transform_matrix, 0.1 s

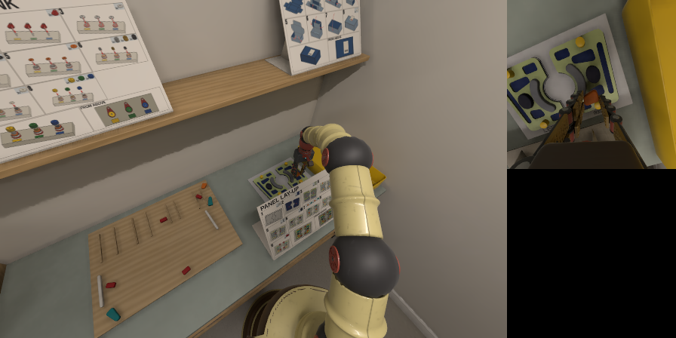R 749 80 77, -1 0 -100, 43 -91 -1, 33. Base. Camera 57 207 904, 62 12 -77, 19 -98 0
matrix: 0.905 0.425 -0.012 0.749 0.425 -0.905 0.001 0.080 -0.010 -0.006 -1.000 0.077; gripper: 0.033
base: 0.000 0.000 0.000

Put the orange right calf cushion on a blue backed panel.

matrix: 0.911 0.412 0.000 0.754 0.412 -0.911 -0.004 0.067 -0.002 0.004 -1.000 0.065; gripper: 0.026
